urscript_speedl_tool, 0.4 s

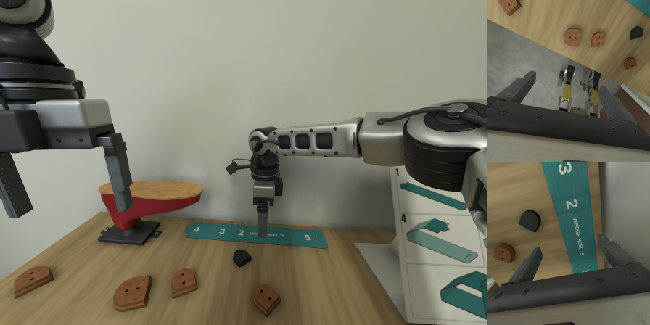R 50 304 429, 0 100 0, 11 0 99, 98. L -212 124 208, 0 100 0, 99 0 10, 110. Base. Camera 373, 0 33 95, 100 0 0

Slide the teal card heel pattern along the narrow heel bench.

speedl(in_tool([-0.003, 0.023, 0.035, 0.00, 0.00, 0.00]), a=5) # right
rq_move(46) # right
speedl(in_tool([0.000, 0.000, 0.000, 0.00, 0.00, 0.00]), a=5) # left
rq_move(0) # left
set_base([0.000, 0.000, 0.000])
